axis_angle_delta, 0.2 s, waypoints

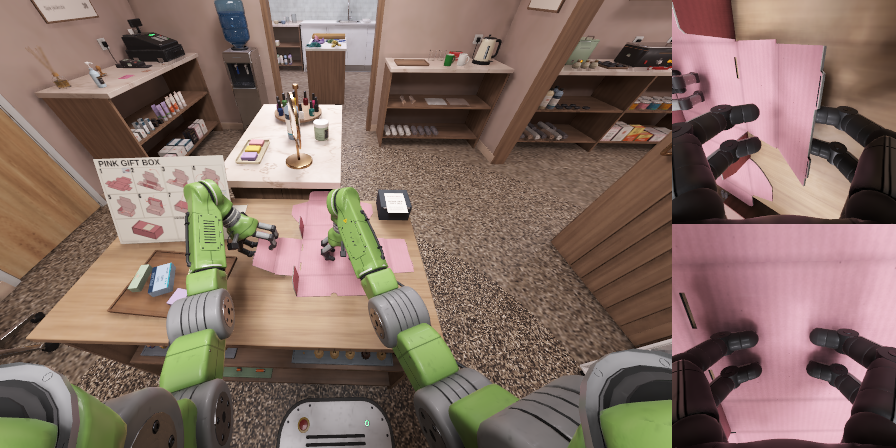R 574 -30 1, 1 0 -100, -1 100 0, 45, tips 18 -30 131, 18 31 131, -18 30 131, -18 -31 131. L 573 222 56, 0 -45 -89, 0 89 -45, 44, tips 18 30 131, 18 -30 131, -18 -30 131, -18 30 131. Base. Camera 111 -1 657, 69 -1 -73, -2 -100 0

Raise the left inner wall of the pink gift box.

right position: -0.1 -0.1 -0.9; rotation: -0.75 0.66 0.01 0.4; gripper: 5.5; thumb: 0.0 -0.2 0.1; index: 0.0 0.9 0.4; middle: 0.0 0.1 0.0; ring: 0.0 -0.1 0.2
left position: 0.2 -1.8 2.5; rotation: -0.23 0.92 -0.30 0.2; gripper: 4.4; thumb: 0.0 0.0 0.0; index: 0.0 0.1 0.0; middle: 0.0 0.0 0.0; ring: 0.0 0.0 0.0
base: 0.0 0.0 0.0
